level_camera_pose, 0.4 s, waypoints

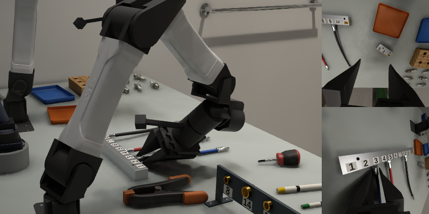R -31 459 1087, -58 72 39, -36 -65 67, 20. L -130 323 1420, -1 100 1, -34 -2 94, 75. Camera 1278, 1 30 95, 100 -2 0
R492615522442572539464435567020 L468581605499600501466498594075

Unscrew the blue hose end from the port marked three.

R492614523465593496455486588019
